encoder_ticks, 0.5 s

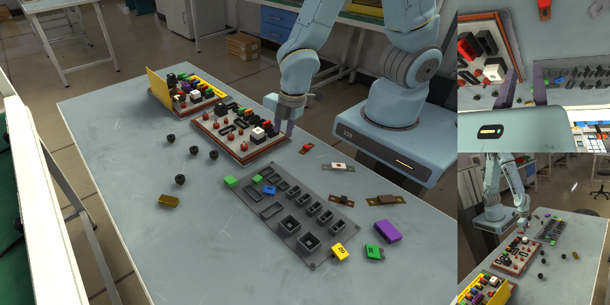R joints 17 23 2 134 -2 21 -32, 418 -91 84, 8 1 -100, -15 99 0, 28. Torso joints 491. Base. Camera 871 320 533, -41 -64 -65, -81 58 -6
2246,2313,2075,3575,2027,2289,1680,28,491,0,0,2048

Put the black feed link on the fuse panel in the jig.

2002,2366,1983,3482,2080,2520,2085,28,491,0,0,2048
